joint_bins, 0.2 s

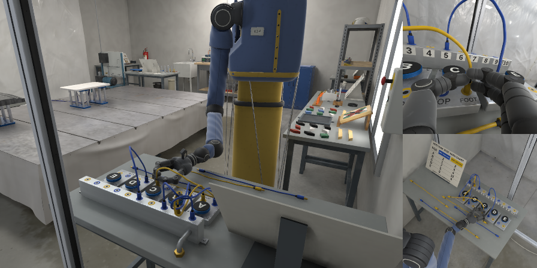R joints -9 5 -7 94 43 -3 88, 721 -444 62, 81 -58 -9, -57 -81 15, 0, tips 0 -12 160, 15 2 157, -15 12 162. Torso joints 925. Base. Camera 1641 -108 605, -93 -15 -34, -16 99 0

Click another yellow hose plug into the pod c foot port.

128 128 128 128 128 128 128 0 128 124 129 128 132 129 128 132 129 128 128 128 128
